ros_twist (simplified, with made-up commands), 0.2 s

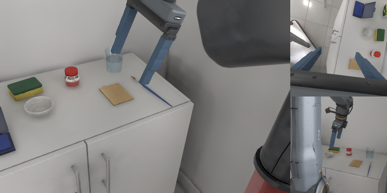R 319 423 1050, -11 31 -94, 65 74 17, 112. Camera -231 296 1367, 80 12 -59, 20 -98 7

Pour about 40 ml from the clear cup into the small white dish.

twist: {linear: {x: 0.225, y: 0.030, z: -0.075}, angular: {x: 0.25, y: 0.18, z: -0.65}}
gripper: {position: 0.107}
